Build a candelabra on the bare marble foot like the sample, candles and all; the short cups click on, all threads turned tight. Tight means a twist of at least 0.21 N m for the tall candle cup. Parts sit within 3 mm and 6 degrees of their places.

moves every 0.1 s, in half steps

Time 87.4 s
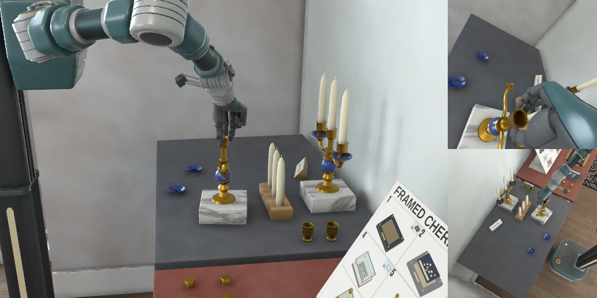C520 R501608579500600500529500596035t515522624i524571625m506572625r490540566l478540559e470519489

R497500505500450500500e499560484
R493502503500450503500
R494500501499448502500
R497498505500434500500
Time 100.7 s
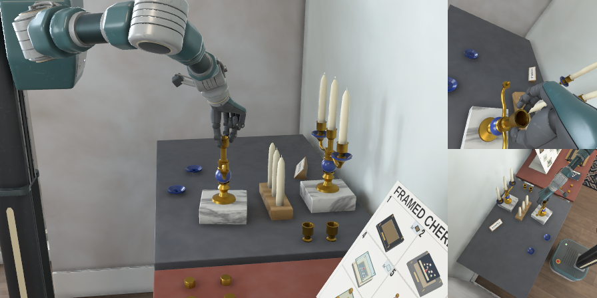C520 R500608579500600499544501590033t514522624i524571625m506571625r490542559l478541554e470523487

R500498503502450501500r500500502l501500502e505488511
R500498503500452500500e500536490
R495500504499450502500r500499502e497570481
R495500504499438502500t500501500l500499501e499594484
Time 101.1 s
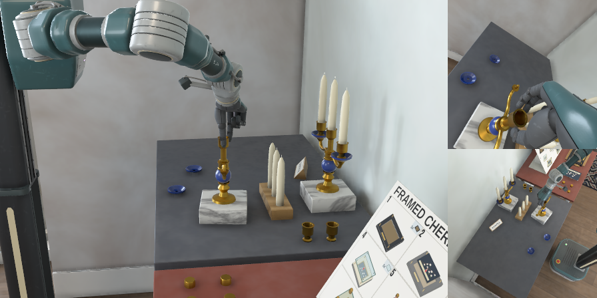C520 R501608579500600499516501599034t514522624i524571625m506571625r490542561l478541556e470526487

R495500504502424501500
R496498502502412501500
R497498505502402501500r500500501
R495498507502414501500r500500502l501500501
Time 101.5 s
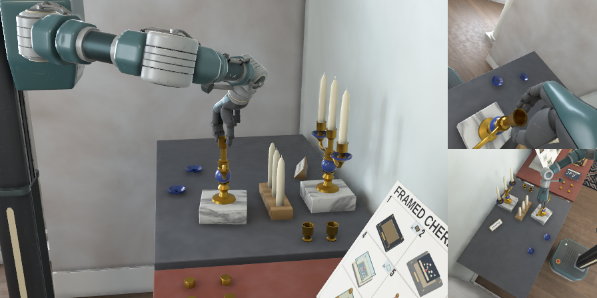C520 R501608580500600500450500587034t514522624i524571625m506571625r490541562l478540557e474540492

R495500504500452500500l501499502
Rt501500500r500500502l500500502
hold
R497500500500500500500l500500501
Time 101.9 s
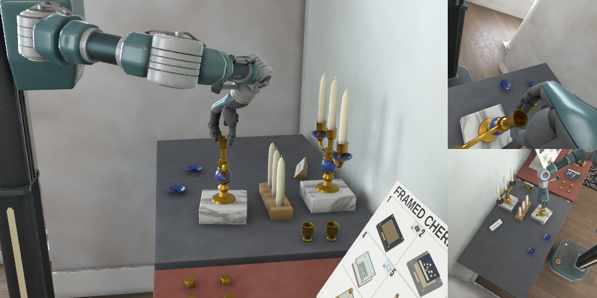C520 R500608580500600500439500579034t515522624i524571625m506571625r490541565l478539559e476542496

Rr500499501
hold
R499498502t500505500i500495500m500495500
R497498498r500500501
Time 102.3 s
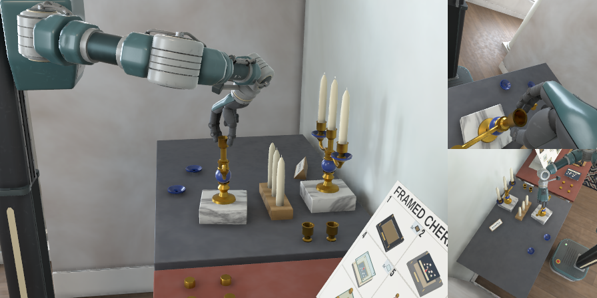C520 R500608580500600500439500579030t515523625i524569625m506569625r490540566l478539559e476542496

R498498496500502500500t500501500i500495500m500495500
Rt500499500m500495500
R497500500i499500500m500495500
Rt500502500i499498500m500499500
R497500500498518499500t501507499i499496499m500498499r500500499
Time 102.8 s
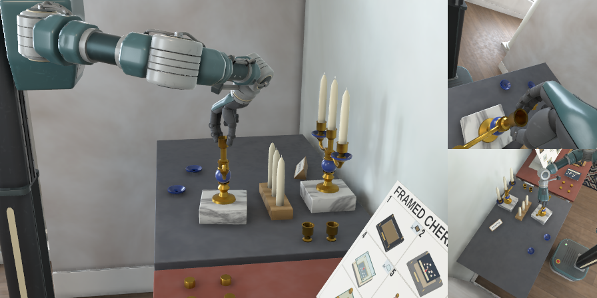C520 R500608580500600501440500580027t515523625i524567626m506564626r490540566l478539559e475542495

R500500500498556499500t501513497i499493498m500496497r500500497l501500498e481486465
R500500500498582499500t501513497m500495497
R497498500500588497500t501510497m500496498r500500497l501501497e472466453
R499498502500586497500t502510497i499493498m500494498r500500497
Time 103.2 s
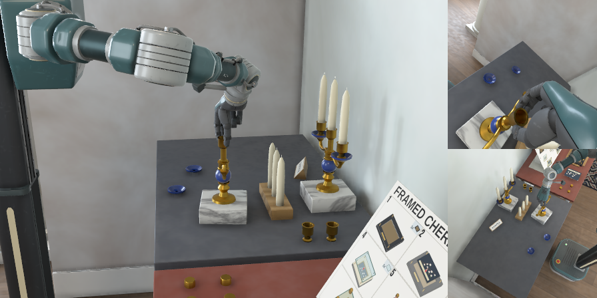C520 R501608579500600499483501599024t514527624i524567625m506565625r490540563l479539557e471537487

R499498502501576498500t503512497i499492498r500500497l501500498e487442484
R499498502501568498500m499493498r500500497l500500498e493452493
R499496502500562497500t502508499i499494499m499496499r500500497l500500498e493484493
R498496503498564499500l500500498
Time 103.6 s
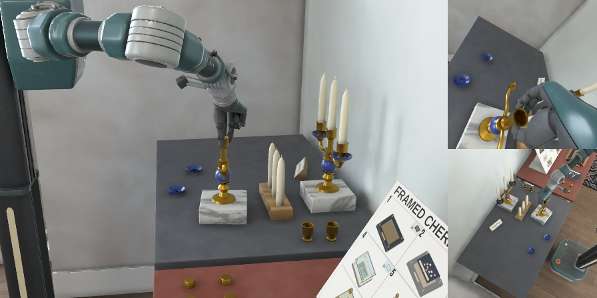C520 R501608579500600500532500595024t515526624i524566625m506564625r490540560l479540554e469529484

R499498502500566497500t502509498i499495499r500501497l500501498
R499498502501566498500t502510498l500501498
R498496503501574498500
R498496503500588497500r499501499l500501499
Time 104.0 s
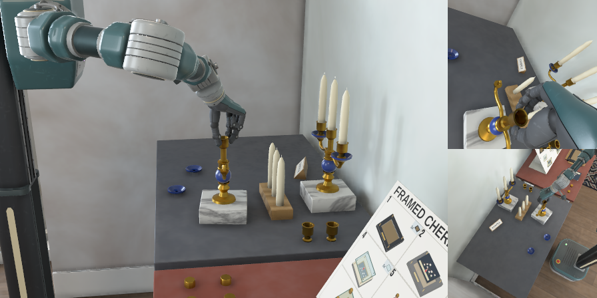C520 R500608578499600500572501569024t514526624i523566625m506564625r491541557l479541552e468536483

R498496503500600497500e529538542
R497496505500602497500t503512497i499494498m500496498r499501499l500501499
R497496505500602497500t503514497i499493498m500495498r500502499e543530579
R497496505500600497500
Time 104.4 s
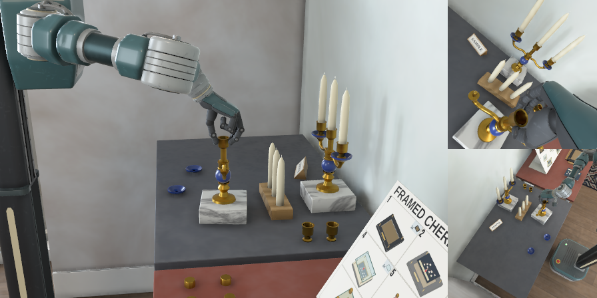C520 R500609578499600500600501506024t514525624i523565625m506564625r490542556l478542551e475544495

R497496505498576499500
R497496505498538499500t504514496
hold
hold
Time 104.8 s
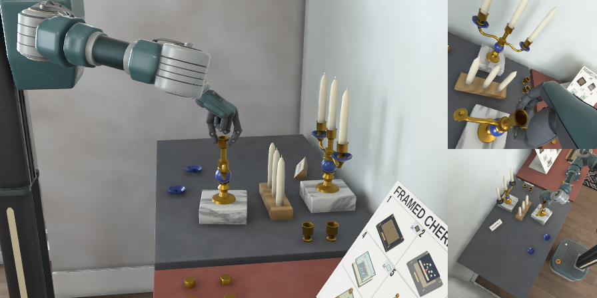C520 R500609578500600500596500471024t513526624i523566625m506564625r490543556l478542551e478548503

hold
Rt502506499i500497499m500498499
Rt499500500i500501500m500501500
Rt500499500
R499496504499490502500t500498500i500501500m500501500
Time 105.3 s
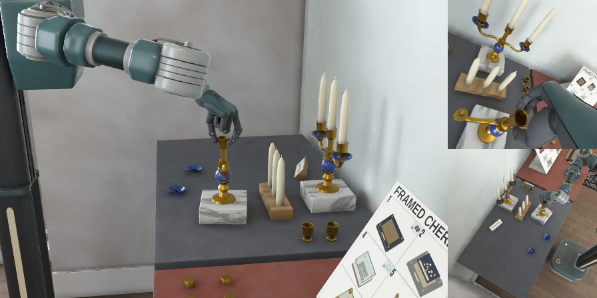C520 R500608579500600500596500471027t513524624i523567625m506566625r490543556l478542551e479547504

R499500504499456502500t501498500i500502500m500502500e488476462
R500502503499418502500t501497500i500504500m500503500
R499500502500396503500m500503500
R497500500500390503500t500498500i500502500m500502500e455462417
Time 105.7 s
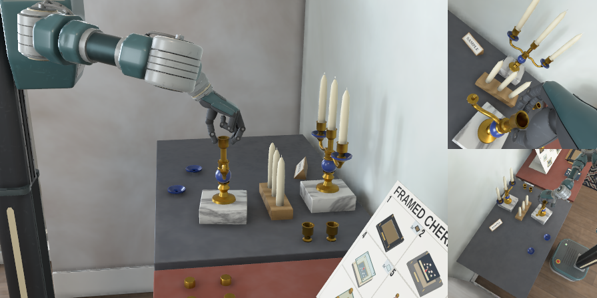C520 R500608579500600499600500509032t514521624i523570625m506568625r490543556l478542551e474542493

R496500502502394501500
R498502503500398503500t500501500m500502500r500498504l500498503e476446461
R499500504500412503500t501501500r500499504l500499503
R499498504502428501500r500498507l501498506
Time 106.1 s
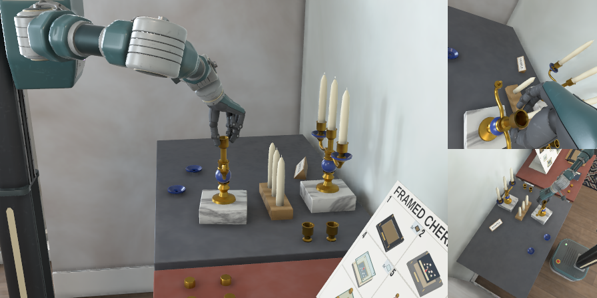C520 R500608579499600499562501578034t514521624i523571625m506571625r490541559l478541553e469532484

R496502502502440501500t501501500l500500504e500460503
R497500500502444501500r500501503
R499500502502444501500r500500502l500500502e502506501
R499500504500442500500l501499502e501552496
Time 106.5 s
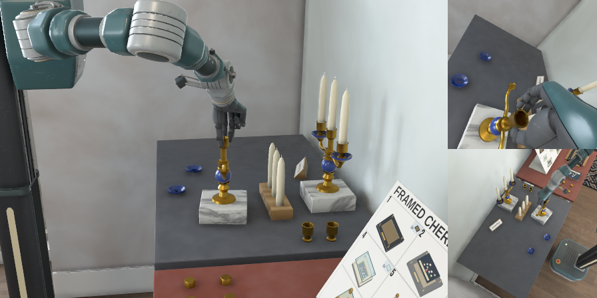C520 R500608580500600500526500597034t515522624i523571625m506571625r490541563l478540557e470527486

R496502502500440500500e500574497
R495500504502434501500r500499501e503576507
R495500504500416503500
R495500504500408503500
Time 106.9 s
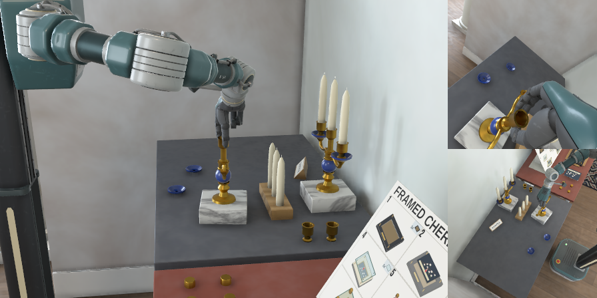C520 R500608579500600500478500598034t515522624i523571625m506571625r490540565l479539559e471541487

R497500505502438501500
hold
R496498499501496498500
R496498499
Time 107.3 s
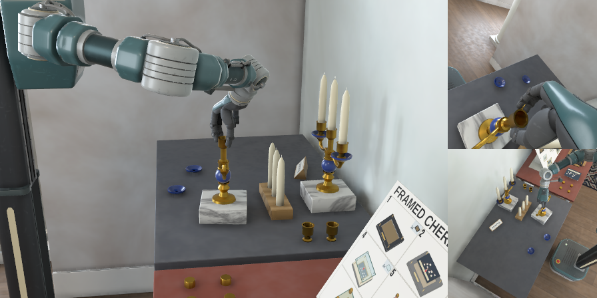C520 R500609580500600501452499588035t515521624i523571625m506571625r490540565l479539559e473544492

R497498500498500499500t500502500
Rt500501500
R498500503
R498500503
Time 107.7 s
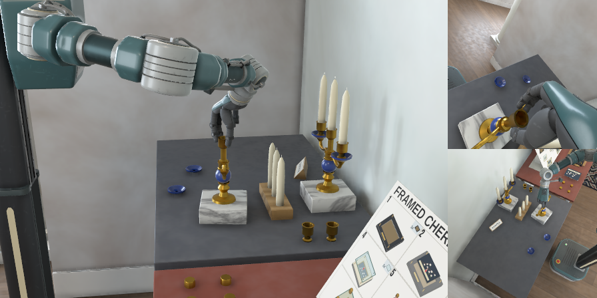C520 R500609580500600500452500588034t515522624i523571625m506571625r490540565l479539559e473544492

Ri500499500m501499500r500500501l500500501
R497500500i500495500m501495500
R496500499m500495500
R497500498i500495500m500495500
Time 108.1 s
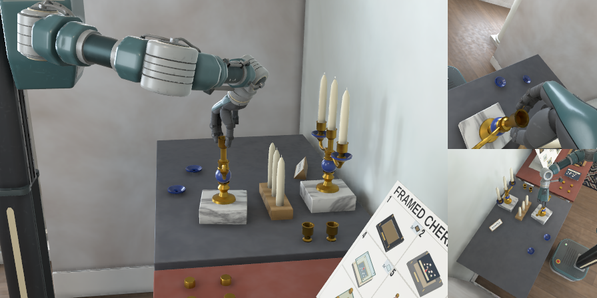C520 R500609579500600500452500588030t515522624i523567625m506567625r490540566l479539560e473544492

R497498500500502500500i500495500m500495500
R497498500i500495500m500495500
Rt500504499i500498499m500498499
Rt501515497i499494498m499494497r500501498l500500498
R498500499500502500500t502525493i498489496m499489495r500500497
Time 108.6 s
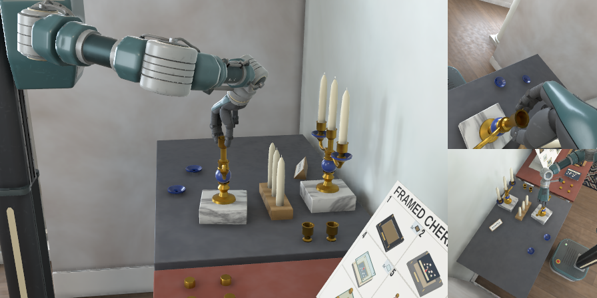C520 R500609579500600500453500588026t515523624i524564625m506565626r490540566l479539560e473544491

R499500502500524500500t503527491i498487495m499487494l501500497
R499498504498560499500t502527491i498485495m500485494r500500497
R499498504500580497500t502522493i498487496m500488495r500500497l501501497e475470458
R500498503500580497500t501518495i498489497m500490496r500500497
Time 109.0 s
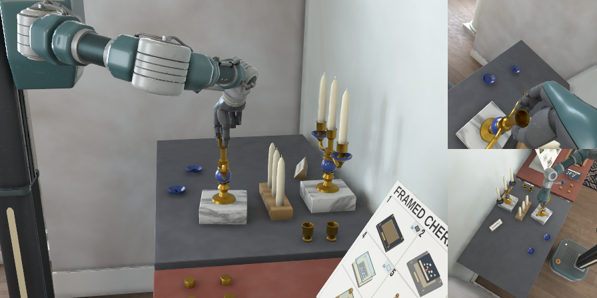C520 R500609579500600500485500599023t515526624i524563625m506564625r490540562l479540556e470541486

R500498503500574497500r500500497l500500498e488456479
R500498503498572499500r500500497l500500498
R500496503500570500500t502519495l500500498
R500496503501564498500
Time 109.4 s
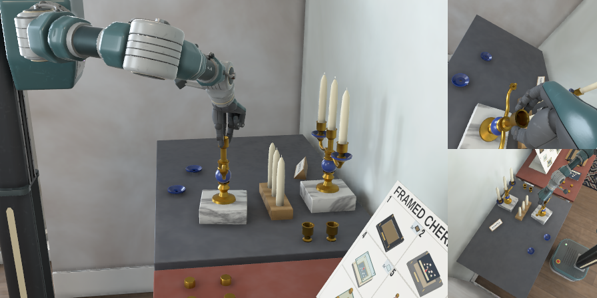C520 R500609579499600499535501594023t514525624i524563625m506564625r490540559l479540553e468534483

R500496503501542498500r500501498l500501498e485558487
hold
Rt503522494
Rt504525493i498488496m500489496r499501499l500501499
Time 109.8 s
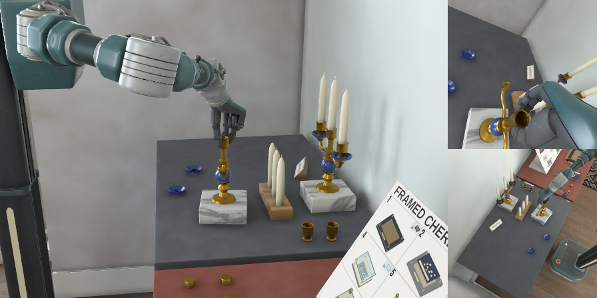C520 R500609579499600500552500586023t514524624i524562625m506563625r491541557l478541551e466542481

R500496503498506499500t504529490i498487495m499487495r499502499
R500496503500524497500
R499496504500546497500
R500496503501558498500
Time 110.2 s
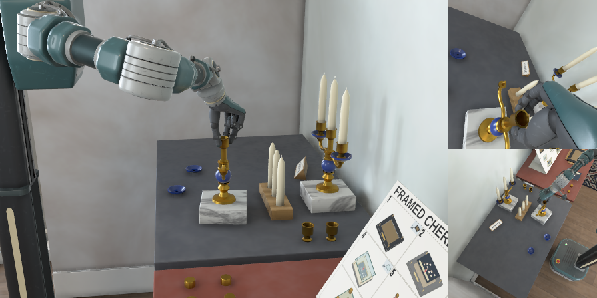C520 R500609579500600500565500576022t514525624i524562625m505563625r490543556l478542551e466544481

R500496503501556498500
R499494504501536498500
hold
hold
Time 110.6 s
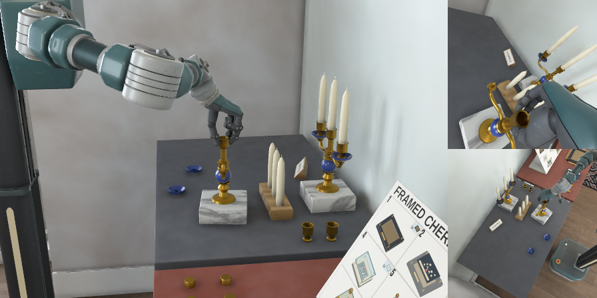C520 R500609579500600501582500557022t513525624i524562625m505563625r490543556l478542551e467548483

hold
R500496503498528499500
R499496502498550499500t507529490e518512530
R500496503498542499500
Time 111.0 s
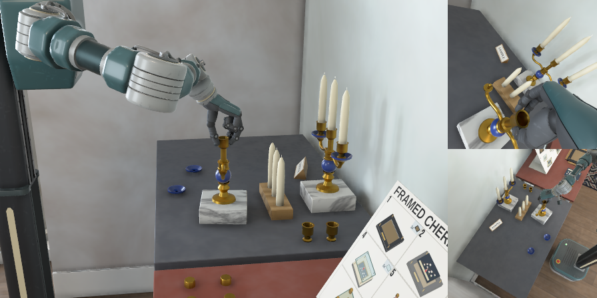C520 R500609579500600500591500542022t512525624i524562625m505563626r490543556l478542551e469549486

hold
hold
hold
R499496502500516500500
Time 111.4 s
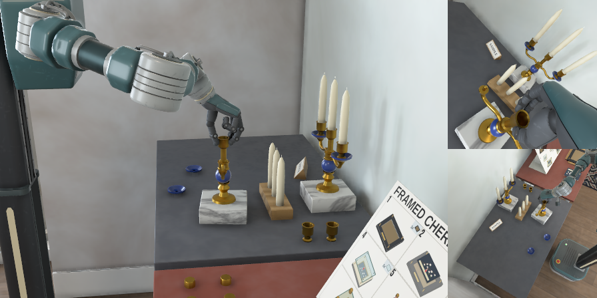C520 R500609579500600500594500535022t513525624i524562625m505563626r490543556l478542551e470550488

R499494502500530500500
R498496503500524500500
hold
Rt509529490i497487495
